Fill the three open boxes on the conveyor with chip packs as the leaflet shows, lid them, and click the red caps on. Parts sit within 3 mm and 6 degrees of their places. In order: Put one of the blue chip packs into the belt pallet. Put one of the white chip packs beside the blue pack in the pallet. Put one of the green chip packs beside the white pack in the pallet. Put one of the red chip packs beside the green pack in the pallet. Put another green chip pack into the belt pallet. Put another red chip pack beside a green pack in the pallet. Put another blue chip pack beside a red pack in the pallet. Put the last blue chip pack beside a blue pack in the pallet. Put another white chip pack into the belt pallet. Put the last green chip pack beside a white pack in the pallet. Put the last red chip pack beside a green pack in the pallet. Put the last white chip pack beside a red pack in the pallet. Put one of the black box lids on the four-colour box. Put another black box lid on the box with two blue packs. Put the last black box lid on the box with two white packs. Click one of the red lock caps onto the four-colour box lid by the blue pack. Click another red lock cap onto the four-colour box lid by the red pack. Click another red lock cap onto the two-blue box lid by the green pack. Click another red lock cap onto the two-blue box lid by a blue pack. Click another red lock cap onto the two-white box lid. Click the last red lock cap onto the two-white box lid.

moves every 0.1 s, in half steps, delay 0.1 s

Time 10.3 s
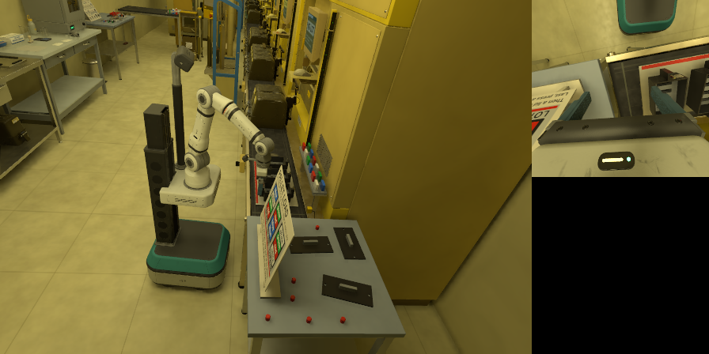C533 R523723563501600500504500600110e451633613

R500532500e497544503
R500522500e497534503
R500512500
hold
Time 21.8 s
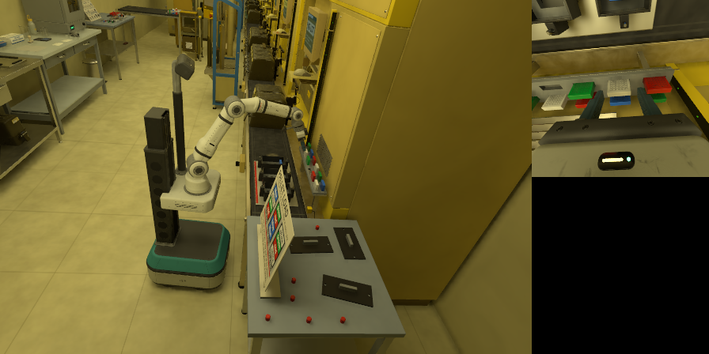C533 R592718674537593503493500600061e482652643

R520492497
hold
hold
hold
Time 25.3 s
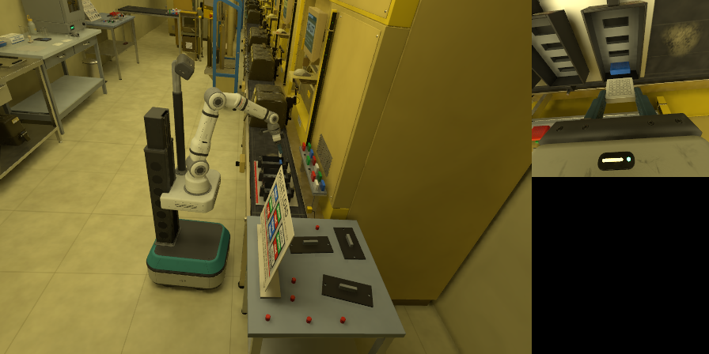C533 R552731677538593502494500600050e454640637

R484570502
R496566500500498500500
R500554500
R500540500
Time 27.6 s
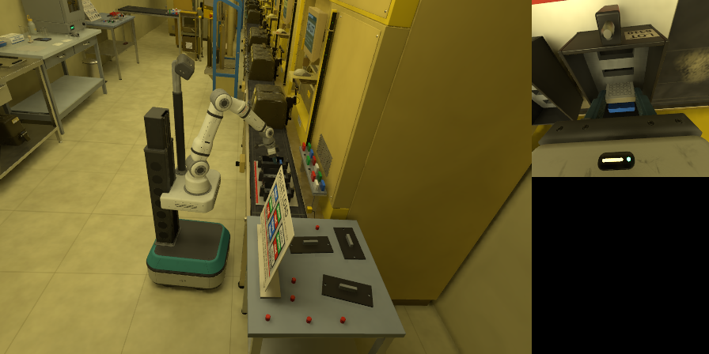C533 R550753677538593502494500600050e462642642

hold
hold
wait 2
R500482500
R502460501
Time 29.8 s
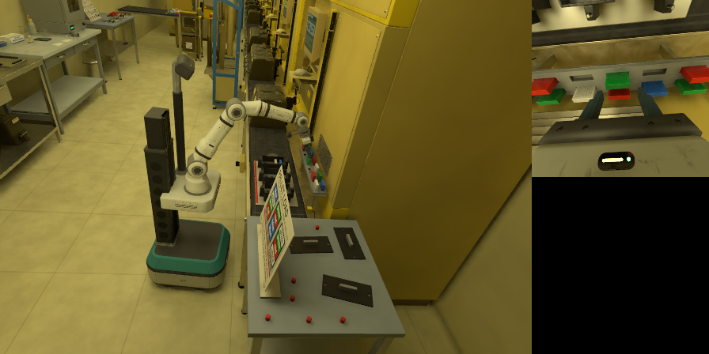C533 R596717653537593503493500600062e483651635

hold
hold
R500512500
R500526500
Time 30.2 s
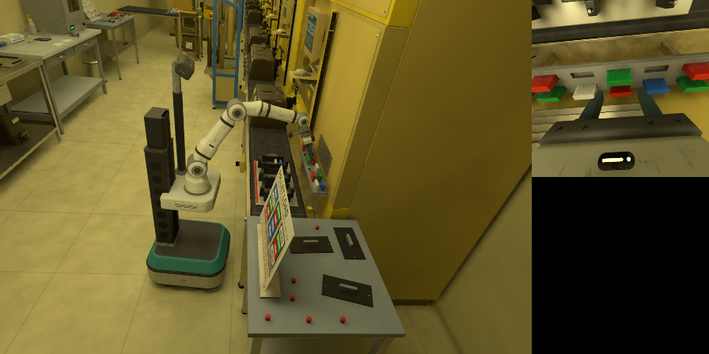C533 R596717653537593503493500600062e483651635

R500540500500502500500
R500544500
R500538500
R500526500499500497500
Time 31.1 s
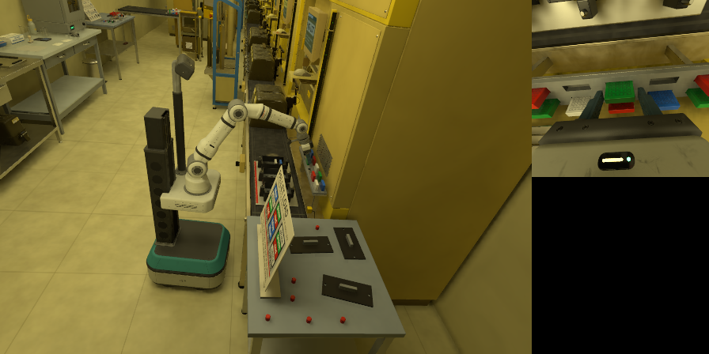C533 R596727653538592502494501600062e485652636

hold
hold
hold
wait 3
R500482500
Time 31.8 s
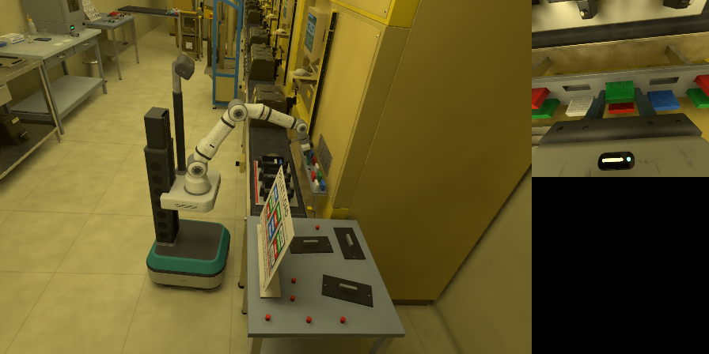C533 R596727653538592502494501600050e485652636

R497466501
R485462505
R469474514
R443490525
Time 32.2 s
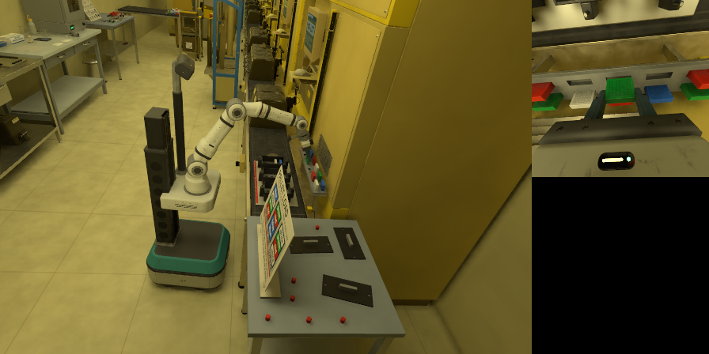C533 R593721654538592502494500600050e481650636

R422504534
R409512540
R404514542501500503500
R402514543
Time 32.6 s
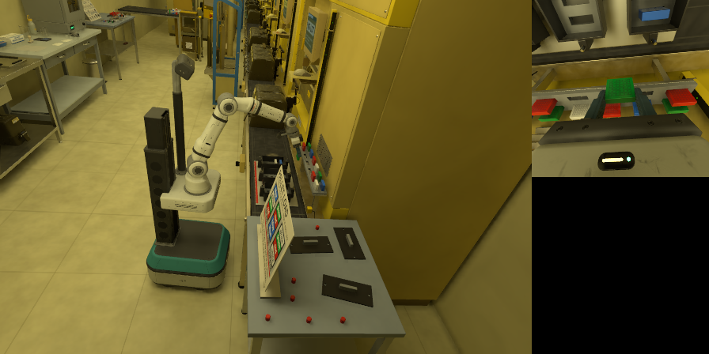C533 R576723662538592502494500600050e467644636

R400514543
R402516543
R402516542
R407520541
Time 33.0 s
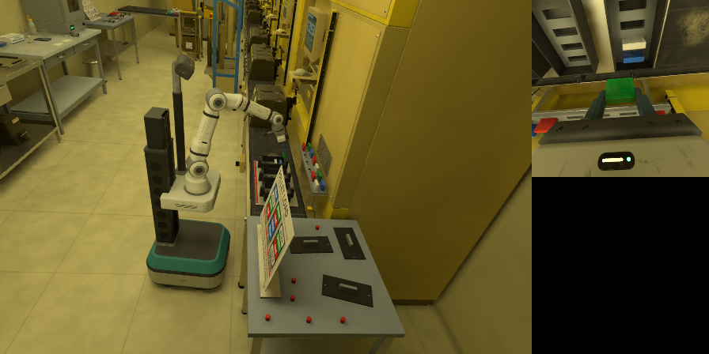C533 R556726671538593502494500600050e453639635

R415526538
R438542527
R464558516
R484570507
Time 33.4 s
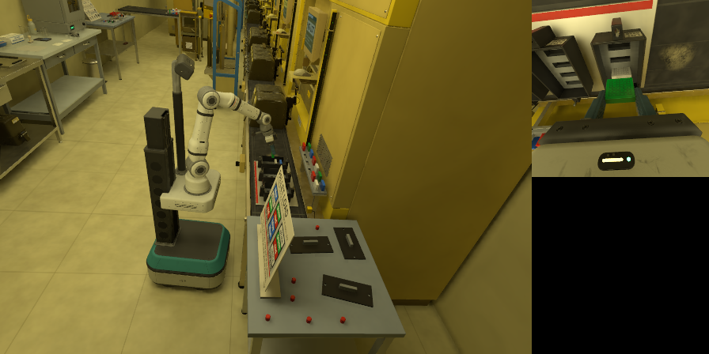C533 R542734676538593502494500600050e448638635

R495570502
R498556499
R500540500
R500520500
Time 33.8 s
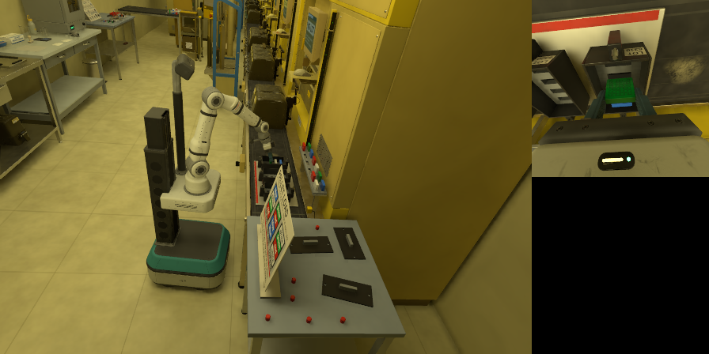C533 R542746677537593502494500600050e452639637

R500508500
hold
hold
R500502500
R501506498499500497500
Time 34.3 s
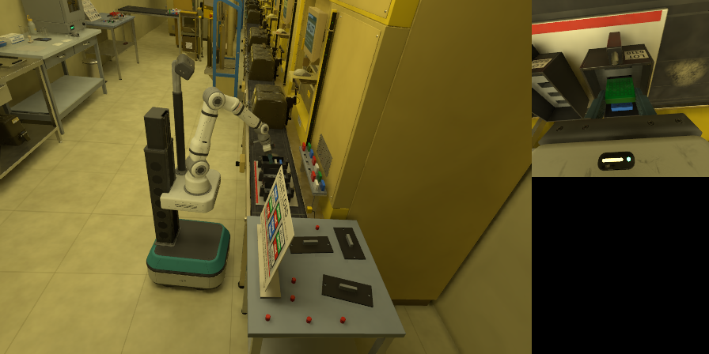C533 R542748677537593503494500600050e454640638

R503510499
R502512501
R502512501
R500512500
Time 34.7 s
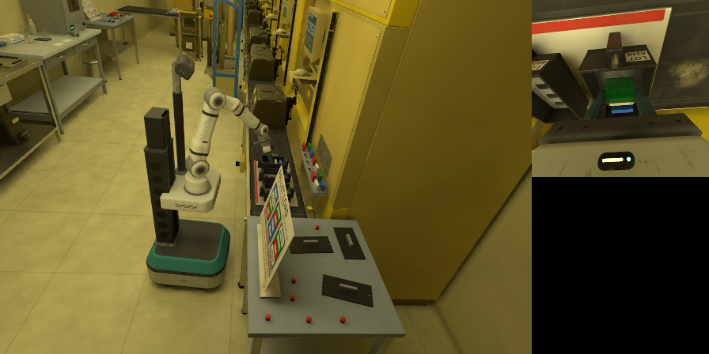C533 R542750677538592502494500600050e455640639

R498510499
R500512500
R500512500
R500512500
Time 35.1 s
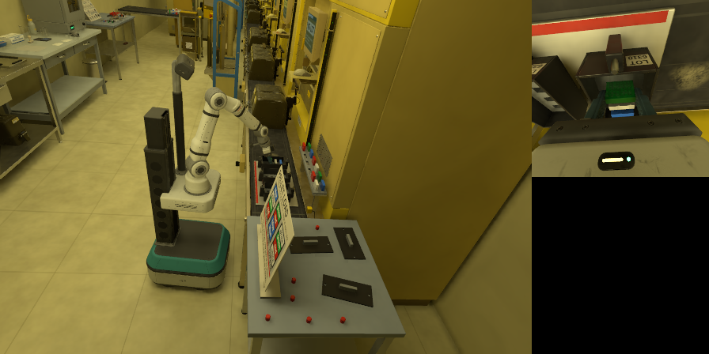C533 R542753677538592502494500600050e456641640

hold
hold
R500500500500500500514
R500500500500500500507
hold
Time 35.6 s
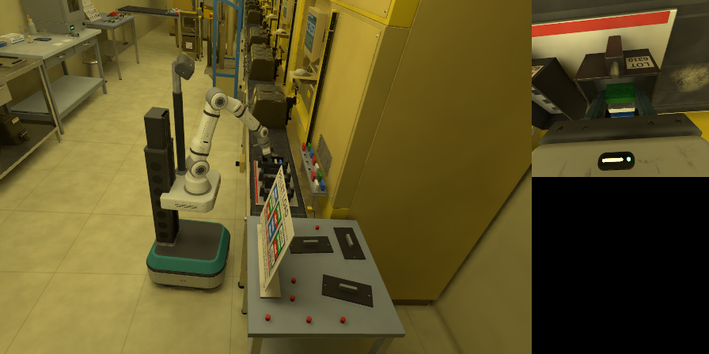C533 R542753677538592502494500600053e457641640

hold
hold
hold
R500482500
R500458500
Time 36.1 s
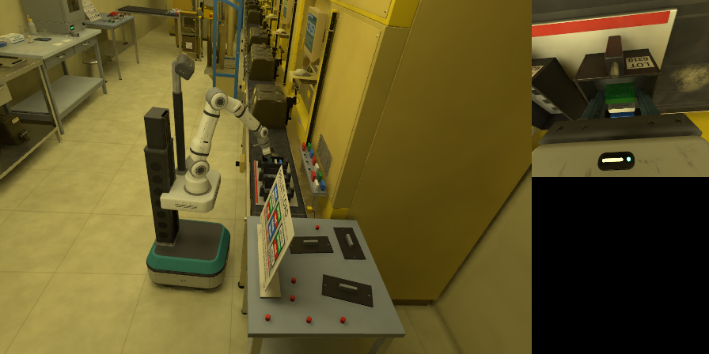C533 R542752677538592502494500600057e456641640

R502428501
R509412504500500500504
R532414510
R555428519
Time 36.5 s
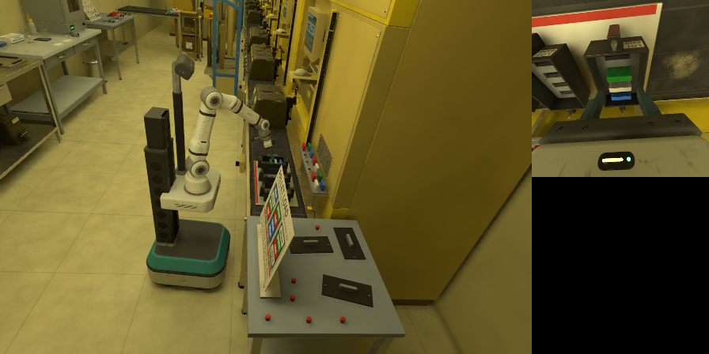C533 R545736678539592502494500600061e450639636

R579448528
R594460534
R601468537
R601468537500498500500
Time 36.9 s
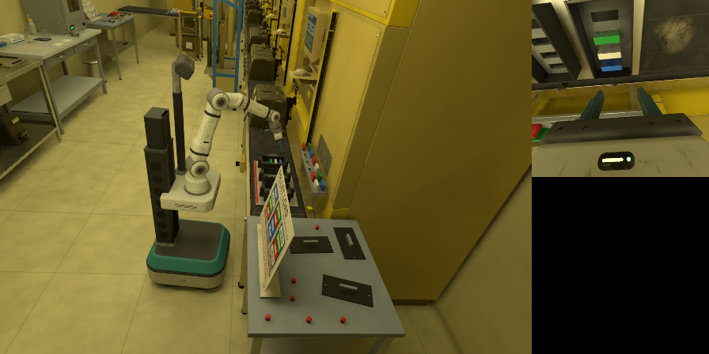C533 R563727684538593502494500600061e462643642

R600468535
R600468535500500500500
R598470534
R590470533
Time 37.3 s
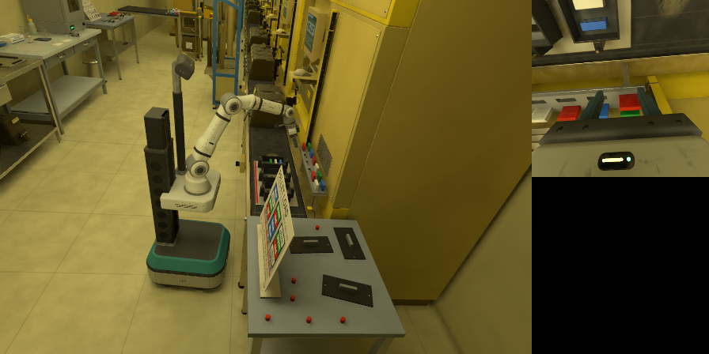C533 R583720691537593502494501600061e479651649

R568478524
R545486517
R521492508
R507496503
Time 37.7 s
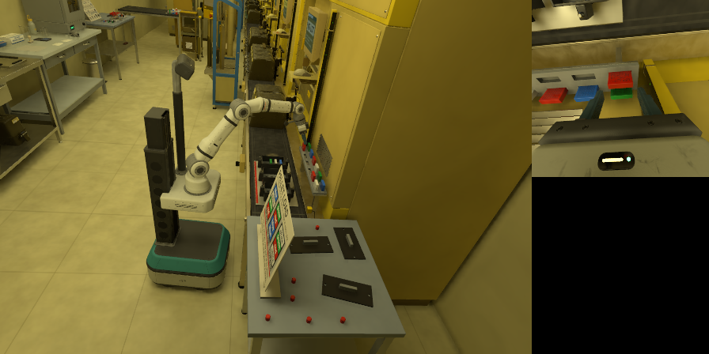C533 R593717695537593502494501600061e488658653

hold
hold
R500510500502500501500
R500522500
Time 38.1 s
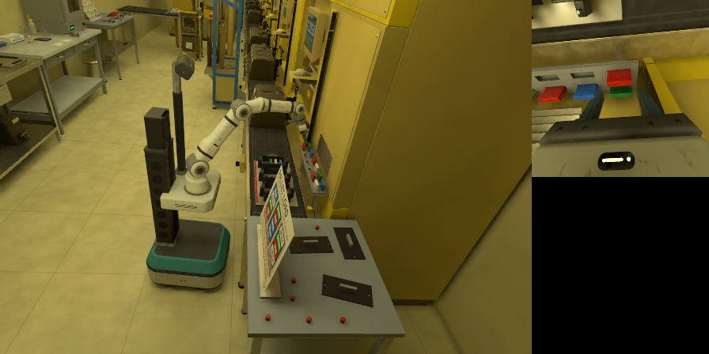C533 R593717695538593502494500600061e488658653

R500536500
R500542500
R498536499
R499526497
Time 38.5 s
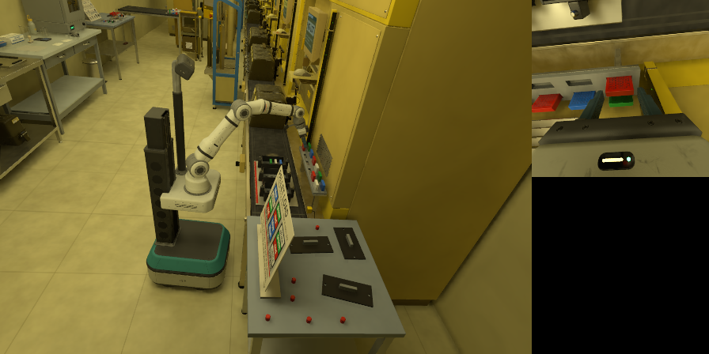C533 R594724695537593503494500600061e489659654

hold
R500504500
hold
R500500500500500500481
hold
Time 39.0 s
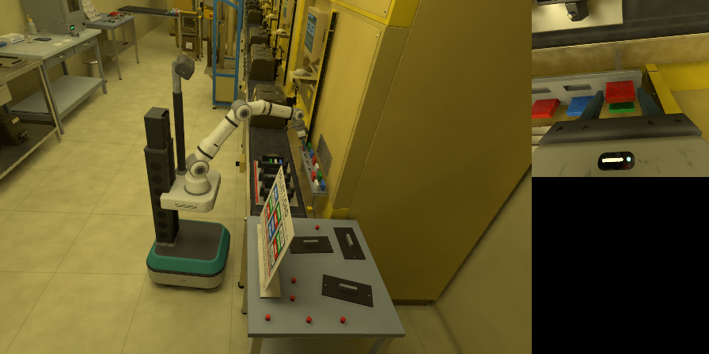C533 R593727695537593503494500600061e489659654

R500500500
hold
hold
hold
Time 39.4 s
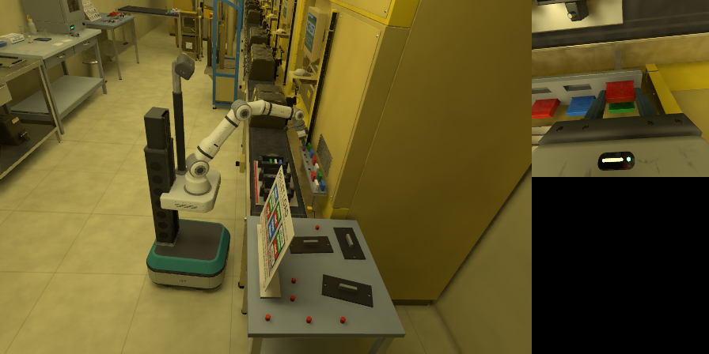C533 R594727695537593503494500600050e489659654

hold
R500500500500500500490
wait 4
R500482500
R496466499
R482462495
R463474490
R439490481
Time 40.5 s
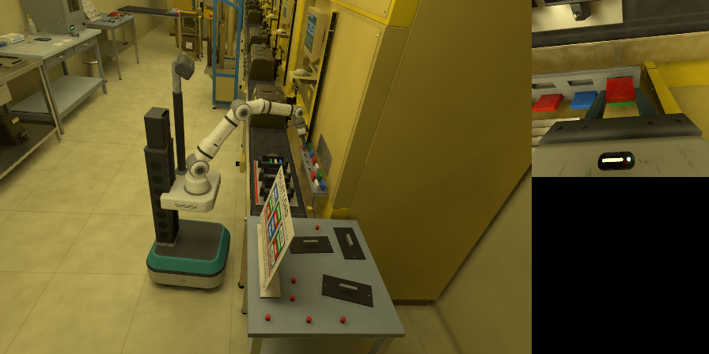C533 R591721695537593503494500600050e485656652

R416504474
R400512470
R395514468
R393514465
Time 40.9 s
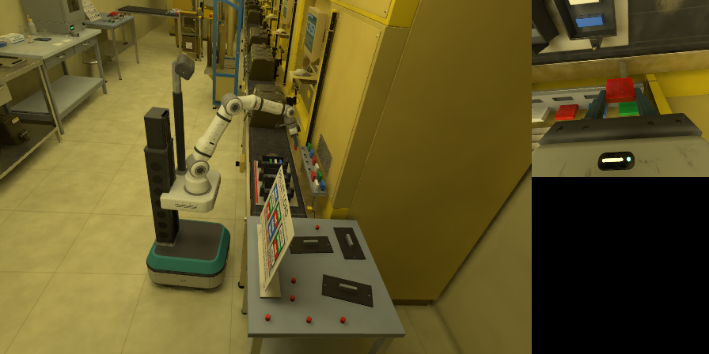C533 R574722689538593503493500600050e469646645

R393514465
R395514468
R395516468
R398518469
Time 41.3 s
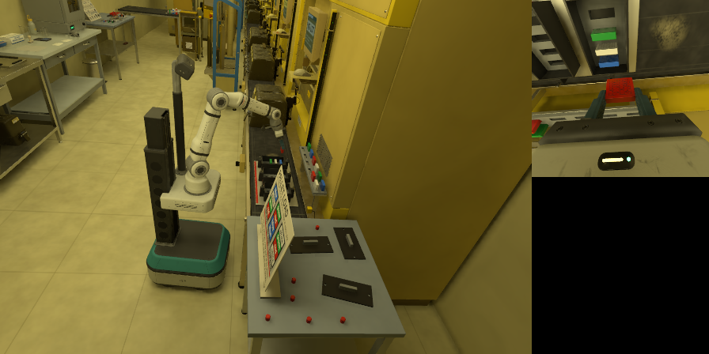C533 R552725682538593503493500600050e451639637

R406526470
R431542478
R456560485
R479570494
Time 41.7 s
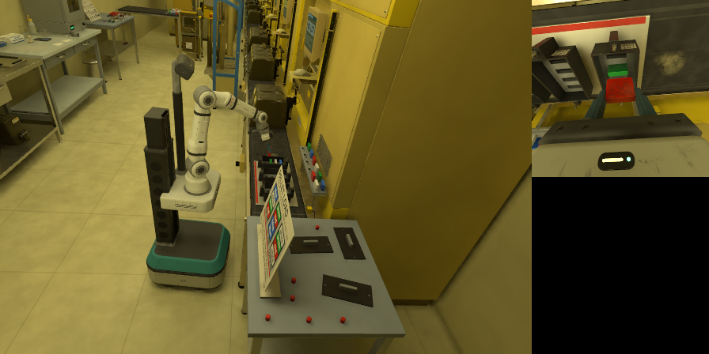C533 R536732677538593503493499600050e442637632

R492570499500500500500
R500558500
R500544500
R500522500
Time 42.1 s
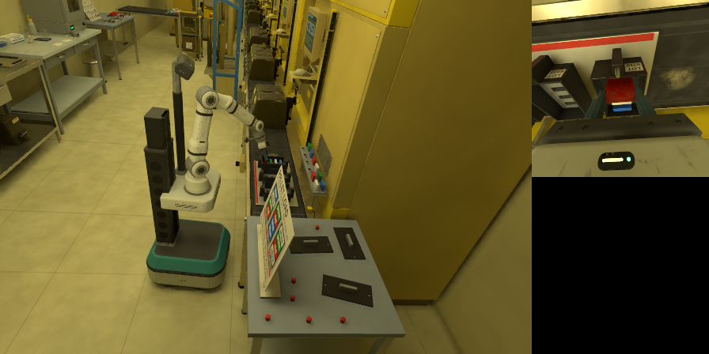C533 R534746676537593503494500600050e447638635

hold
hold
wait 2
R500500500
R498504499
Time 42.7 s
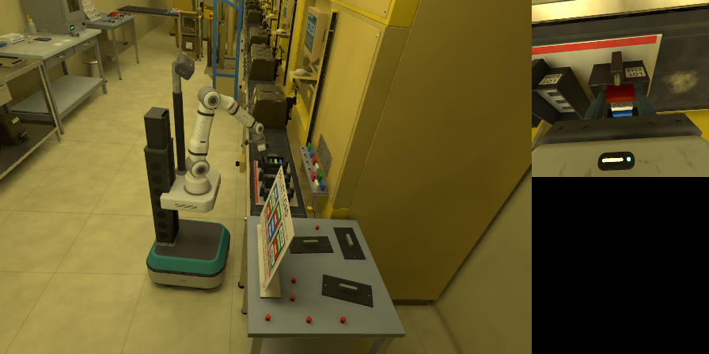C533 R534748676537593503494500600050e448638636

R499510497
R501512498
R500512500
R500510500
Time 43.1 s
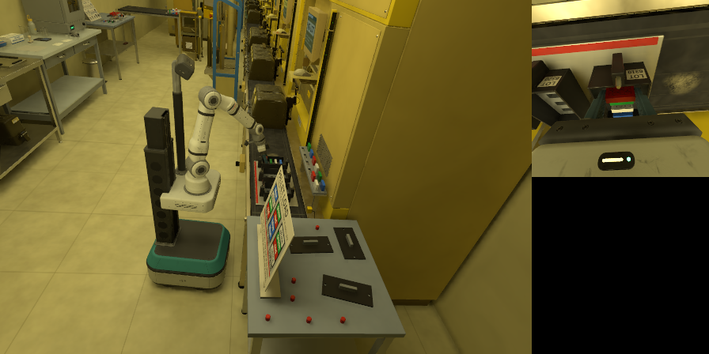C533 R534749676537593503494499600050e449639636

R500512500
R500512500
R500512500
R500510500
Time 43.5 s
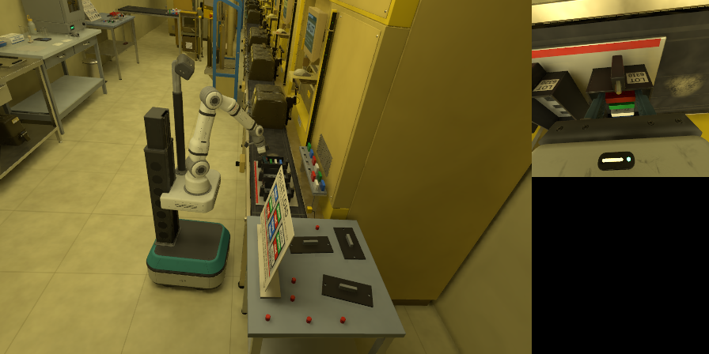C533 R534752676537593503494500600050e450639637

hold
hold
R500500500499500502514
R500500500499500502507
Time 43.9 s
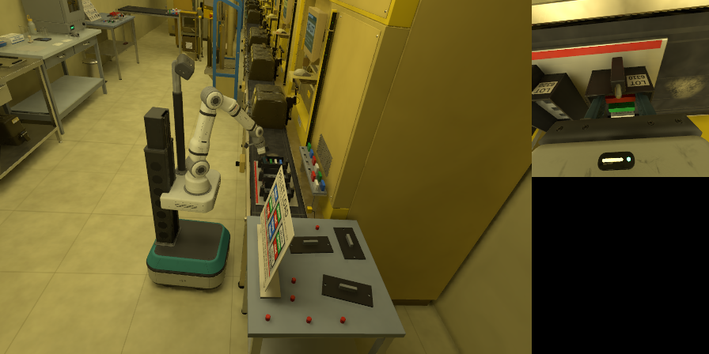C533 R534753676537593503494500600050e451639638

hold
hold
hold
hold
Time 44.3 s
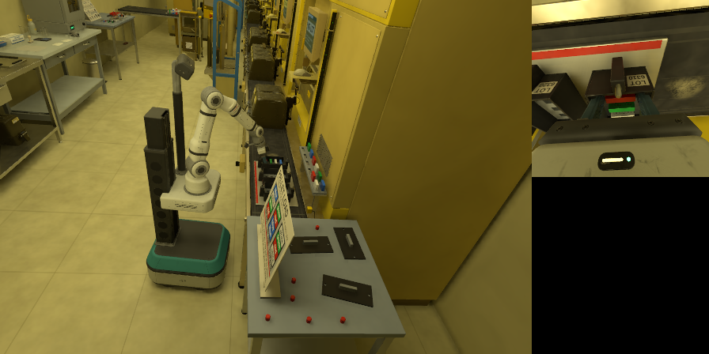C533 R534753676537593503494500600057e451639638

R500482500
R500462500
R502434501
R506420502
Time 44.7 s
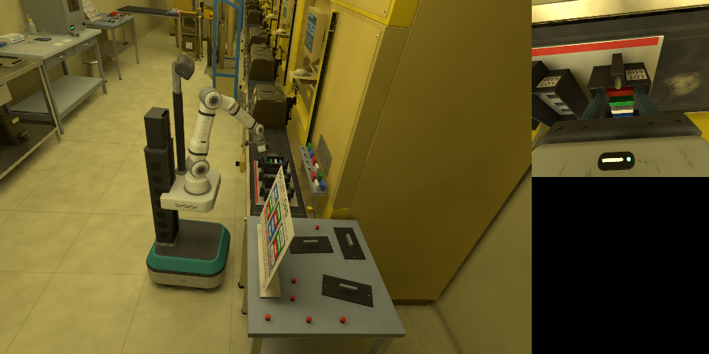C533 R534746676537593503494500600057e447638635

R523418507
R544430513500500500504
R572450519
R589466524
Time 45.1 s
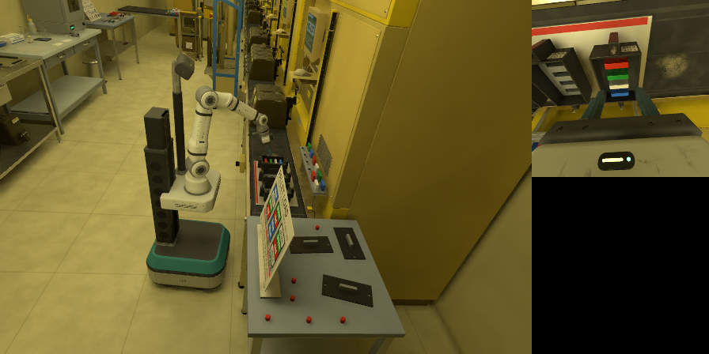C533 R542731679537593503493500600061e447638635

R597474527
R598476529
R598476529
R601478528
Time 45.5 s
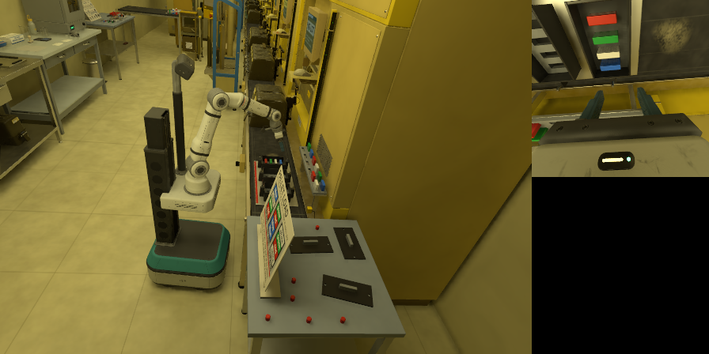C533 R562726685536593503494500600061e463643642

R601478528
R599476528
R599476528
R599476528499500497504
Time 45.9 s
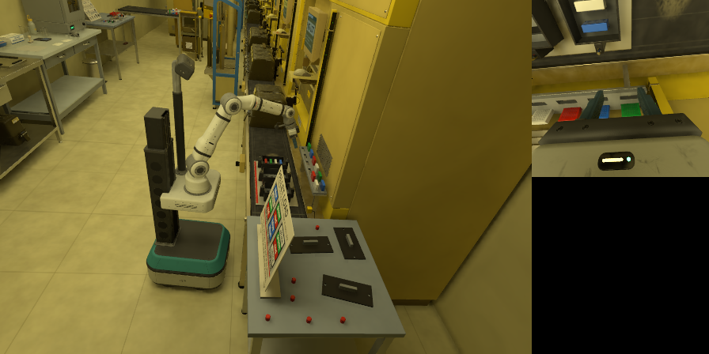C533 R583721690536593502494500600061e479651649

R594478528
R585480524501500498500
R564484516501500498497
R542490512
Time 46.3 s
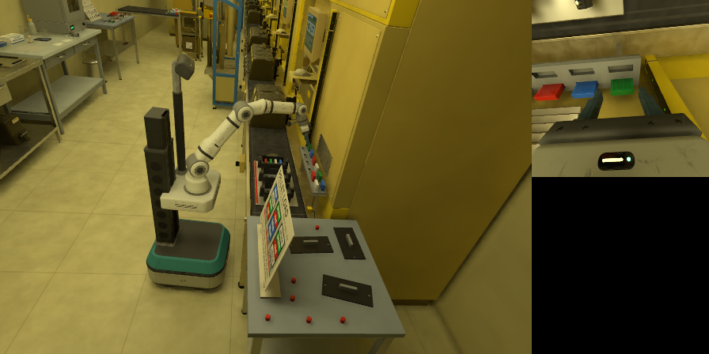C533 R600717695537593502494500600065e494663655

R519494507
hold
R500498500
hold
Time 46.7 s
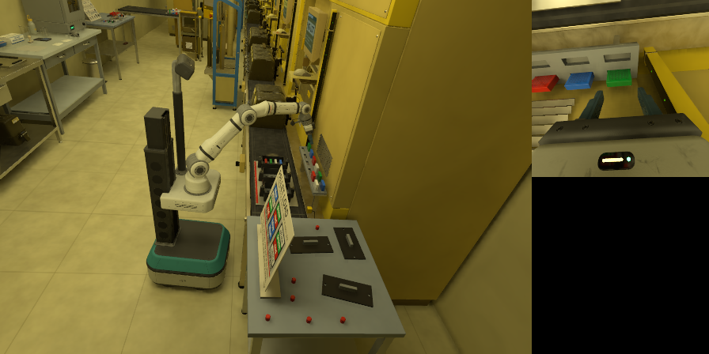C533 R602717696537593502494500600062e496666656

hold
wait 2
R501512498
R501524498
R501536498
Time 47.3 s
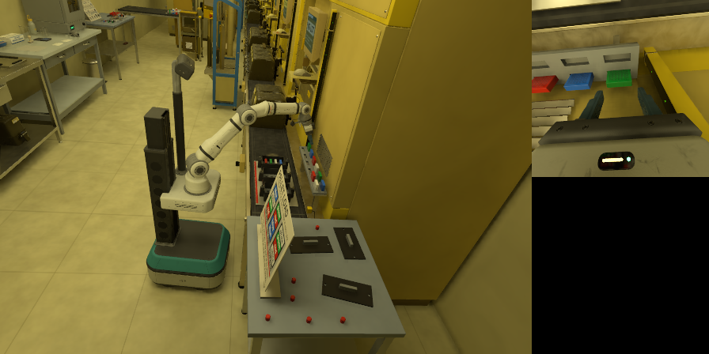C533 R602719696537593502494500600062e496666656

R499540497
R499536497
R500526500
R500512500
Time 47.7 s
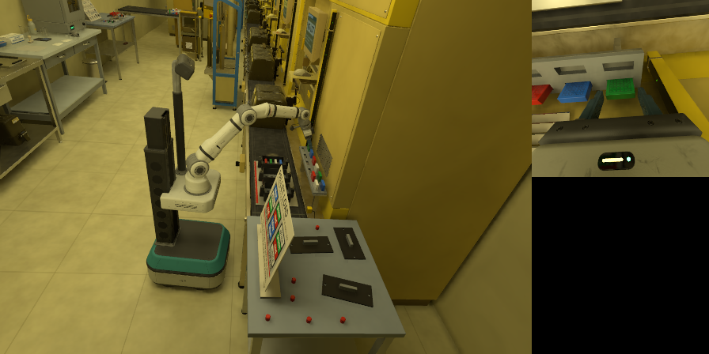C533 R602726696537593502494500600062e496666656

hold
hold
R500500500503500499480
hold
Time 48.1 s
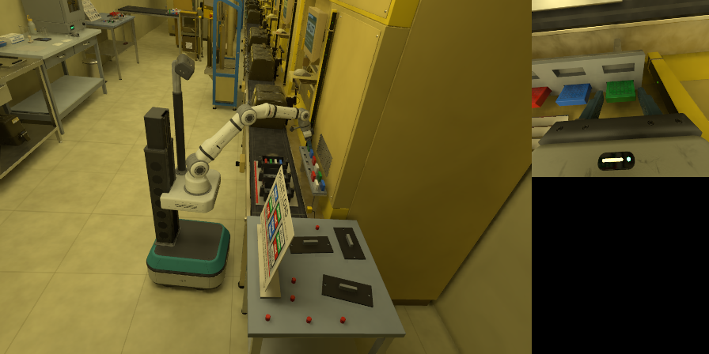C533 R603727696538593503494500600062e496665656

R498500499500500500500
hold
hold
hold
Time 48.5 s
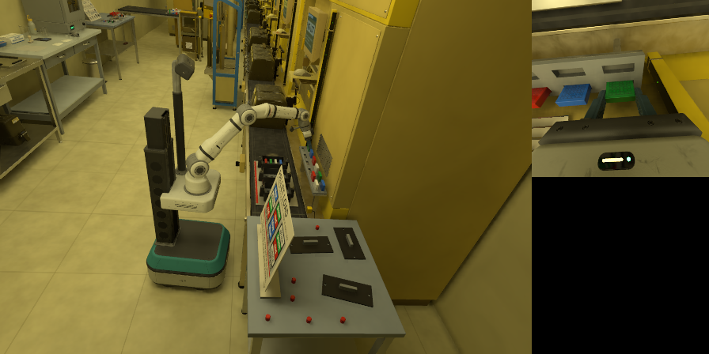C533 R602727696538593503494500600050e496665655

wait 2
R500484500
R499468497
R490462487
R480470475
R462488453
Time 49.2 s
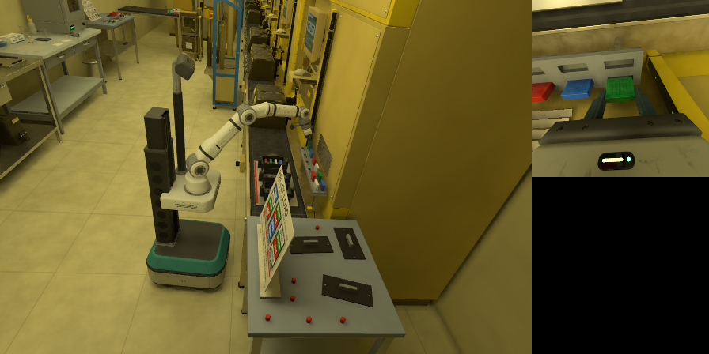C533 R601721694537593502494500600050e494663654

R448502435
R439510420
R436510417
R434512416
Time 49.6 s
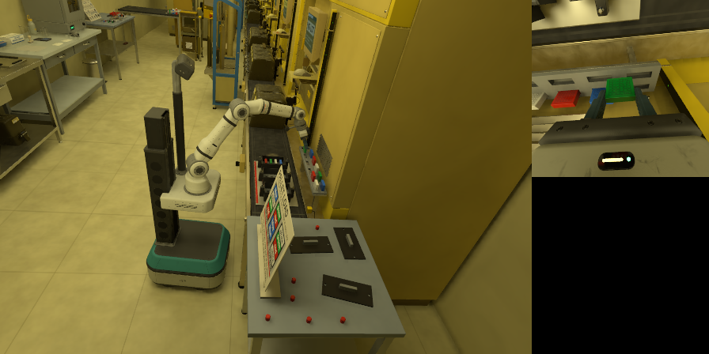C533 R591722680538592503493500600050e481651645

R434512416
R434514416
R434514416
R434512416
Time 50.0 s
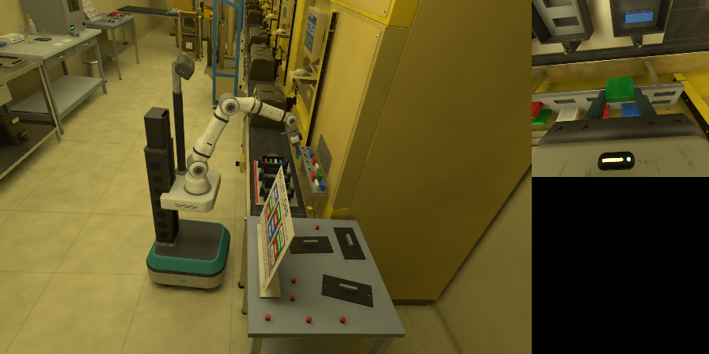C533 R578725663538592503493500600050e468644636

R436512417
R438518422
R444526429
R460542448
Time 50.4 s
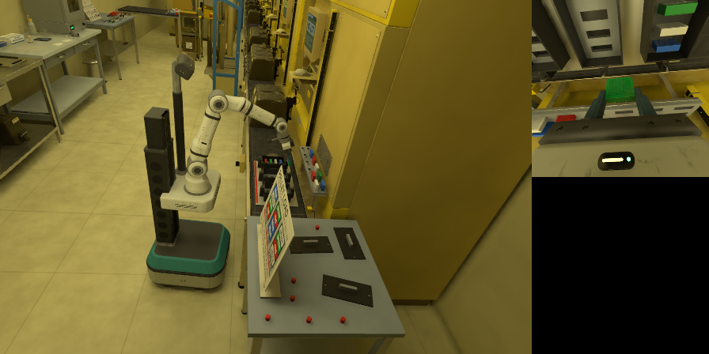C533 R565728646538592503493500600050e456640630

R476558469
R490570487
R497568497
R500556500
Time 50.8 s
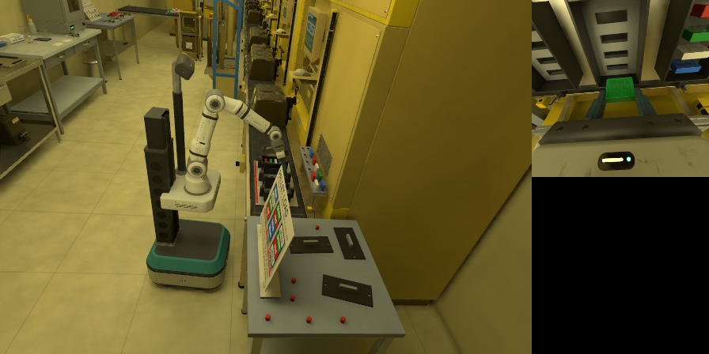C533 R560740641538593502494500600050e459640629

R500540500
R498520499
R500506500
hold
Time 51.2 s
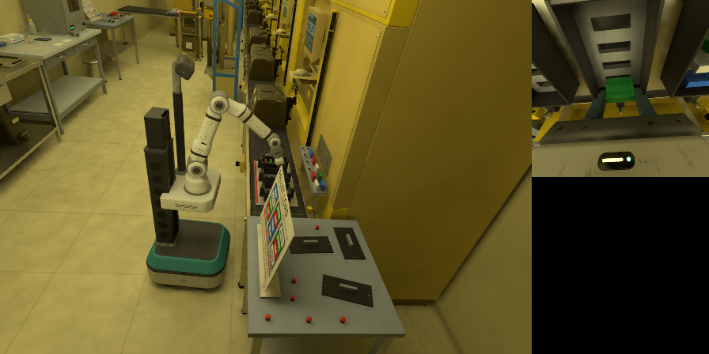C533 R560747641538593502494500600050e461641630

hold
R500502500502500501500
R500506496
R500508494
R501510498501500498500
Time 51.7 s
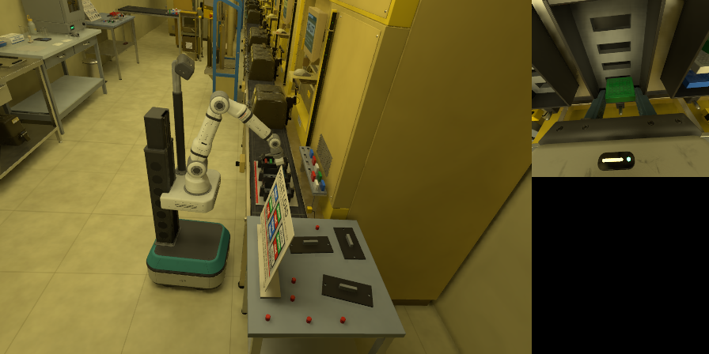C533 R560748640537593503494499600050e462641630

R500510500
R500512500
R500512500
R500512500
